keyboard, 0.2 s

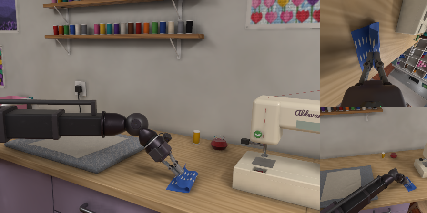R 65 370 833, 68 70 -19, 66 -71 -24, 2. Camera 1264, 0 20 98, 100 -2 0

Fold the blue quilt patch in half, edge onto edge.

> a12 w3 x2
